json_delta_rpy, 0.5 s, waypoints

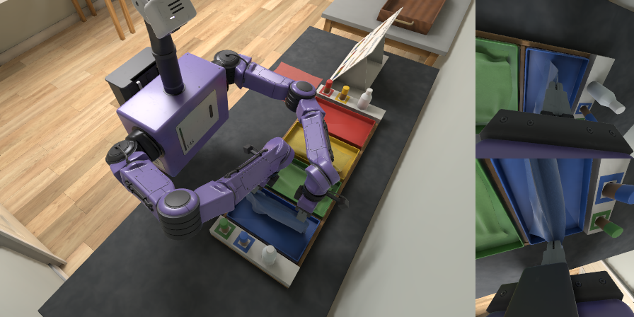R 369 -33 930, -24 -20 -95, 4 -98 19, 2. L 554 -35 930, -1 -21 -98, -1 -98 21, 2. Base. Camera 600 -436 1800, -33 45 -83, 83 56 -3

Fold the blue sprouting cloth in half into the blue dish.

{"right": {"position": {"x": -1.2, "y": -24.8, "z": -19.6}, "rotation": {"roll": -0.1, "pitch": 0.1, "yaw": -0.1}, "grip": 0.00}, "left": {"position": {"x": -0.6, "y": -24.5, "z": -19.9}, "rotation": {"roll": -0.1, "pitch": -0.2, "yaw": 0.0}, "grip": 0.00}, "base": {"forward": 0.2, "left": 0.0, "turn_left": 0.0}}
